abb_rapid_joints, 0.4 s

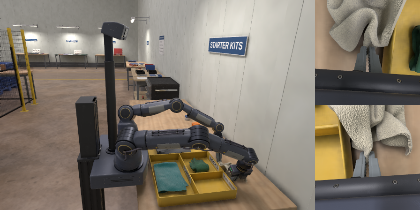R joints 16 73 14 42 -11 67 -98, 658 -216 862, 0 41 -91, 100 0 0, 5. L joints -15 83 -9 38 9 60 -82, 656 -31 859, 0 -34 -94, -100 1 0, 5. Torso joints 582. Base. Camera 57 -1077 1594, 16 94 -30, 99 -16 2
T_ROB_R: MoveAbsJ [16.4,72.7,14.3,42.2,-10.6,66.6,-97.7], vmax, fine, tool0;
T_ROB_R: g_MoveTo 4.8;
T_ROB_L: MoveAbsJ [-14.7,82.6,-8.6,37.5,9.4,60.2,-81.6], vmax, fine, tool0;
T_ROB_L: g_MoveTo 4.7;
Set_torso [581.6];
Set_base [0.0,0.0,0.0];

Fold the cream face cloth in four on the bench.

T_ROB_R: MoveAbsJ [14.1,65.2,13.3,47.9,-11.8,66.1,-94.7], vmax, fine, tool0;
T_ROB_R: g_MoveTo 6.1;
T_ROB_L: MoveAbsJ [-17.4,76.3,-9.9,41.0,7.9,61.9,-79.1], vmax, fine, tool0;
T_ROB_L: g_MoveTo 6.4;
